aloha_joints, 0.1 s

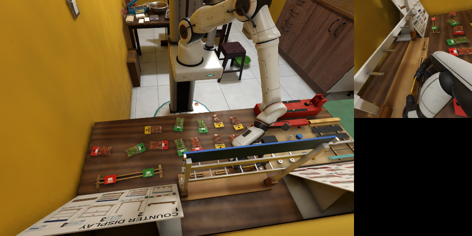R joints -29 51 96 120 -57 36, 738 152 41, 70 7 -71, -5 -99 -15, 28, tips 23 32 155, 23 100 156, 9 63 97, -14 58 86, -31 57 78. Torso joints 573. Base. Camera 940 -200 743, -60 9 -79, 13 99 1
[-0.501, 0.891, 1.668, 2.098, -0.990, 0.625, 0.20, 0.023, 0.032, 0.155, 0.023, 0.100, 0.156, 0.009, 0.063, 0.097, -0.014, 0.058, 0.086, -0.031, 0.057, 0.078, 0.573, 0.000, 0.000, 0.000]

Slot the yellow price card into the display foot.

[-0.511, 0.907, 1.666, 2.073, -1.024, 0.659, 0.18, 0.023, 0.034, 0.155, 0.023, 0.098, 0.156, 0.009, 0.063, 0.097, -0.014, 0.058, 0.086, -0.030, 0.056, 0.078, 0.573, 0.000, 0.000, 0.000]
